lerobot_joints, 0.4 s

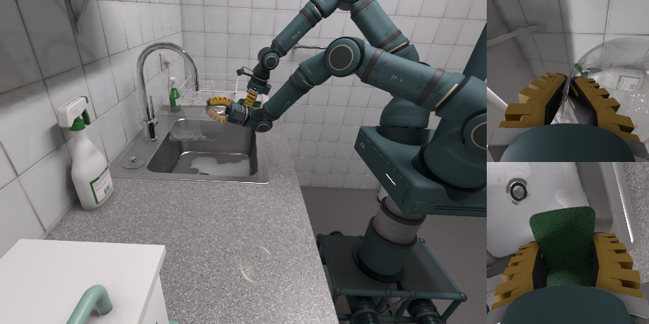R joints 14 32 -2 103 140 -24 27, 593 -341 1031, 33 -7 -94, -20 -98 0, 48. L joints -41 83 -20 72 51 -82 52, 724 -102 1095, 91 27 32, 24 27 -93, 1. Torso joints 192. Camera 613 709 1376, -1 -86 -52, -100 -2 4
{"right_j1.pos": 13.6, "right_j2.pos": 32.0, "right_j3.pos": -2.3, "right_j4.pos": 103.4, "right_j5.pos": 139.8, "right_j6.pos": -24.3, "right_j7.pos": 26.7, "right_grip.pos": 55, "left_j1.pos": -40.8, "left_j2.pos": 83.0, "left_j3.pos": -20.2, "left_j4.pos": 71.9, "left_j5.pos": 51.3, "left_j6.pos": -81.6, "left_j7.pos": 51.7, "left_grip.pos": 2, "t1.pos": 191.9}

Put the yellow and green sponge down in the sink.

{"right_j1.pos": 12.4, "right_j2.pos": 45.4, "right_j3.pos": 0.8, "right_j4.pos": 86.5, "right_j5.pos": 142.4, "right_j6.pos": -30.4, "right_j7.pos": 21.8, "right_grip.pos": 51, "left_j1.pos": -36.2, "left_j2.pos": 73.6, "left_j3.pos": -14.5, "left_j4.pos": 76.3, "left_j5.pos": 54.2, "left_j6.pos": -68.8, "left_j7.pos": 54.1, "left_grip.pos": 0, "t1.pos": 191.6}
